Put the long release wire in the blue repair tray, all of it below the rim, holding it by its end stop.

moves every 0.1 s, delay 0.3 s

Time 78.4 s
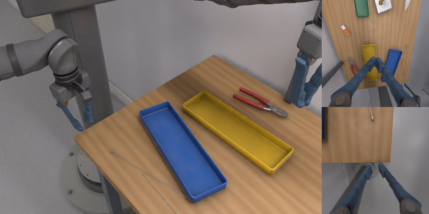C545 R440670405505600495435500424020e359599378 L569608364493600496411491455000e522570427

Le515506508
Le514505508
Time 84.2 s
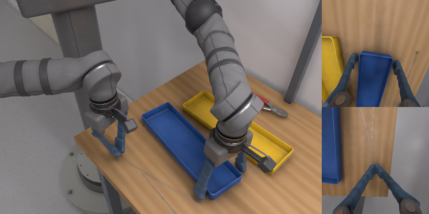C545 R469665376505600496438500422000e382595377 L534666354500600500417500444121e527601437

hold
R500507501500499500500 L500486500
R500514502500498500500 L501471500
R500516502 L507453502
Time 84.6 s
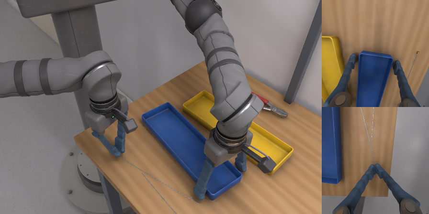C545 R469665376505600496438500422000e382595377 L534666354500600500417500444121e527600437

R499512502 L514443506
R497507504 L524439510
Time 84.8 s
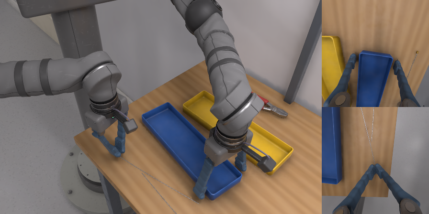C545 R469666376505600496438500421000e382595377 L534664354500600500417500444121e527600437

R492504508 L532439514
R484502517500501500500 L538441517
